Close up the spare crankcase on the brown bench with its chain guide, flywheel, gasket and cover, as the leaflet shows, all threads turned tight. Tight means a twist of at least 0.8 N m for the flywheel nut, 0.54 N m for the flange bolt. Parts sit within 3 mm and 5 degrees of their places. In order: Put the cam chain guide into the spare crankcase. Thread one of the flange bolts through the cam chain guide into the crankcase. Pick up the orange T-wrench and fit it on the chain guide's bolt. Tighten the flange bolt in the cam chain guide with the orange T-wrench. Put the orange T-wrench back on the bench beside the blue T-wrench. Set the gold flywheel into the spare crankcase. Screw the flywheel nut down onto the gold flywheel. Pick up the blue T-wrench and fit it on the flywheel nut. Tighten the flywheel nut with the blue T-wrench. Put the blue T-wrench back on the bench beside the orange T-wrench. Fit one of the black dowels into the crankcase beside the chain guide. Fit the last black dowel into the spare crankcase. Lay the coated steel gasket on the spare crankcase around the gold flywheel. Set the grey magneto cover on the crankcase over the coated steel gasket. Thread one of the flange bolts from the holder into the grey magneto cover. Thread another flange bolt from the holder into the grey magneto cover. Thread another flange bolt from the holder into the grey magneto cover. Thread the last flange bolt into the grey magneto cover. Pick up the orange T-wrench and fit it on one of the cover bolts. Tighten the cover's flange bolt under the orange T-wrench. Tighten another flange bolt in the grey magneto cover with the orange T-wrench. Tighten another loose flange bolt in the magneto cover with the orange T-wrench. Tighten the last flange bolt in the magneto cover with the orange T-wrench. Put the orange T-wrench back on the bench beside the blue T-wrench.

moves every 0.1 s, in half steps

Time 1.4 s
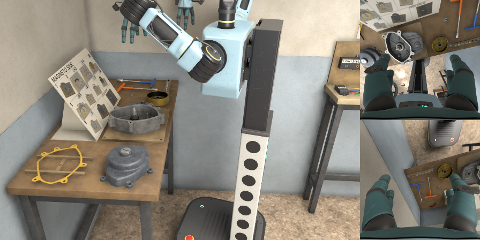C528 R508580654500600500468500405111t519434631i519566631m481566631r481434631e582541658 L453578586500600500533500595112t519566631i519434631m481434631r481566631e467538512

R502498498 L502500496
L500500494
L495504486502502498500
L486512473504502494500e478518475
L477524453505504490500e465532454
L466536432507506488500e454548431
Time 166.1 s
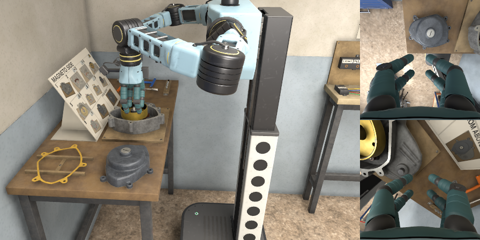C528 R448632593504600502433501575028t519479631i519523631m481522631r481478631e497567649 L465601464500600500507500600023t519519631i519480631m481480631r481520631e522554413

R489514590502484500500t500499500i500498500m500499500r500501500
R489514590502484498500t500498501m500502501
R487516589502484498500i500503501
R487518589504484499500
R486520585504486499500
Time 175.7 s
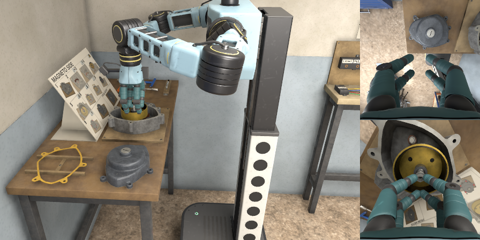C528 R449639552494600507429501430009t519488631i519513631m481506630r481494630e478571619 L465601464500600500507500600023t519519631i519480631m481480631r481520631e522554413

R502512502
hold
R503504503
hold
hold
R508500507500544500500t500508497i500485493m500488494r500512494
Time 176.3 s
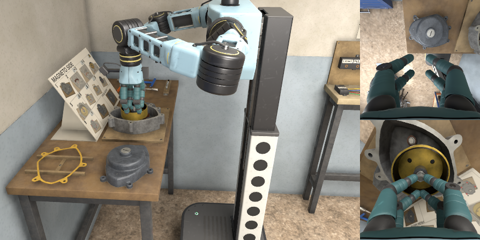C528 R449641552494600507429501430009t519489630i519514631m481506630r481494630e479572619 L465602464500600500507500600023t519519631i519480631m481480631r481520631e521554413

R514500509500590500500
R519500510500624500500
R522500507500636500500
R523500503500638500500
R523500501500638500500t500509497i500484494m500487494r500513494
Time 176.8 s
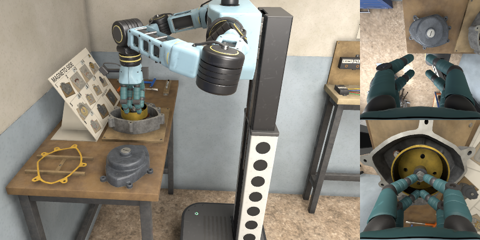C528 R452641553500600508400501493009t519489630i519514630m481506630r481494630e479575619 L465602464500600500507500600023t519519631i519480631m481480631r481520631e521554413

R522500497502638500500i500484493m500487493
R521500493502638500500
R518500490502638500500i500485494m500488494r500512494
R515502486500638500500t500508497i500486495m500489495r500511495
R511502485500638500500t500507497i500487495m500490495r500510495
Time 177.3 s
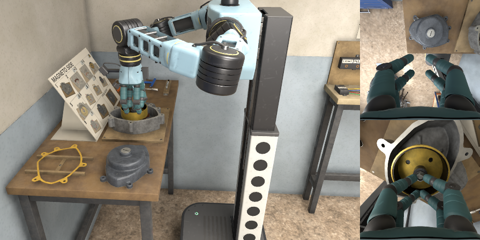C528 R456641551508600505441501581008t519489631i519513630m481505630r481494630e481580619 L465602464500600500507500600023t519519631i519480631m481480631r481520631e522554413

R507502484500640500500i500488495m500491495r500509495
R502500483500640500500m500491496r500509496
R501500484500640500500t500507497i500489496
R497500484500638500500t500509497i500487495m500489495r500511495
R493500485500638500500t500510496m500488494r500512494
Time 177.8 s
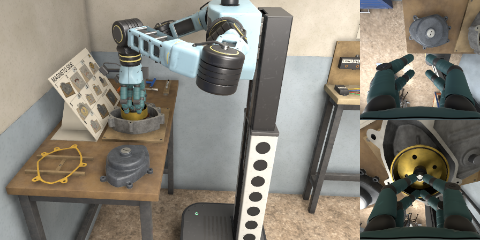C528 R456641546508600495547501588009t519487631i519513630m481506630r481494630e483584619 L465602464500600500507500600023t519519631i519480631m481480631r481520631e522554413

R489500488500638500500i500486494
R486502491500638500500i500487494
R485502495500640500500
R484500499500640500500
R484500503500640500500
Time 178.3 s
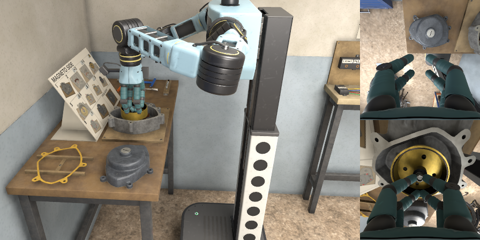C528 R452641544500600491600500506008t519488631i519512630m481506630r481494630e485589619 L465601464500600500507500600023t519519631i519480631m481480631r481520631e522554413

R485500507500638500500i500486494m500487494r500512494e514530489
R486500511500638502500
R487500515500638502500
R489500517500640502500
R494500518500632500500
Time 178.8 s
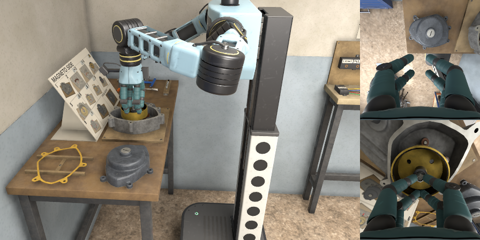C528 R448641546492600495558500418008t519488631i519513630m481505630r481494630e488595617 L465602464500600500507500600023t519519631i519480631m481480631r481520631e522554413

R497500513500594500500
R500498508500550500500t500507498i500489496m500491496r500509496
R501498504t500502499i500496499m500497499r500503499
Rt500499500i500501500m500501500r500499500
Rt500497500i500503500m500503500r500497500
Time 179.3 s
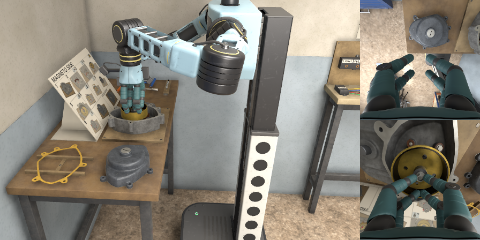C528 R448641548491600499520500402011t518487631i519514631m481506631r481493630e489597615 L465601464500600500507500600023t519519631i519480631m481480631r481520631e521554413

Rt500495500i500505500m500505500r500495500
Rt500493500i500507500m500510500r500491500
Rt500497500i500504500r500491500
Ri500501500m500507500
Ri500498500
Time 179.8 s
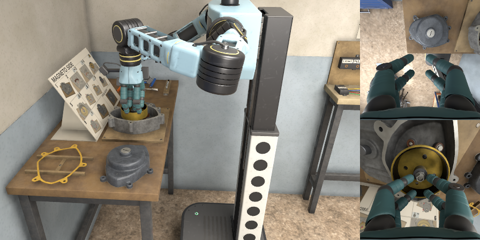C528 R448641548491600499520500402022t518481631i519520631m481516631r481484630e489597615 L465601464500600500507500600023t519519631i519480631m481480631r481520631e522554413

Rr500498500
R502498502500492500500i500499500
R505498495500452500500
R508500488500406500500
R511500485500370500500
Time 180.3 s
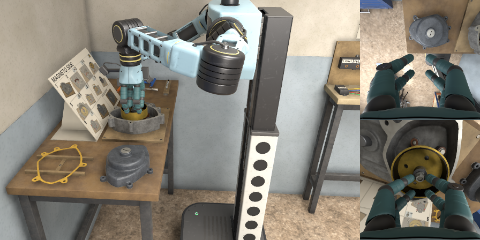C528 R448641547492600497542501409020t518482631i519518631m481518631r481482630e488595616 L465601464500600500507500600023t519519631i519480631m481480631r481520631e522554413

R515498486498356500500
R520498489498352500500
R523498493498352500500
R524498499500352500500
R523498503500352500500
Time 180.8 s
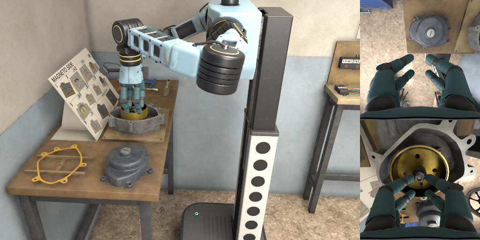C528 R452641544499600492600501493020t518482631i519518631m481518631r481482630e485590618 L465601464500600500507500600023t519519631i519480631m481480631r481520631e522554413

R522498507500352498500
R521498512498352498500
R520500516498352498500
R516500519498352500500
R511498520500350500500
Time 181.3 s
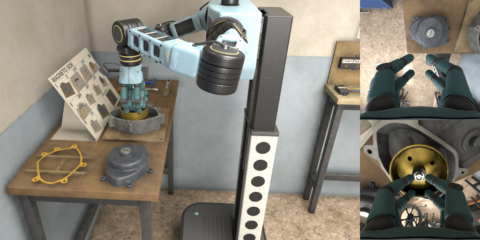C528 R456641546507600495553501585020t518482631i519518631m481518631r481482630e483584619 L465602464500600500507500600023t519519631i519480631m481480631r481520631e522554413

R507498523500350500500
R501498522500350500500
R497498523500352500500
R493500522500352500500
R490500521500352498500
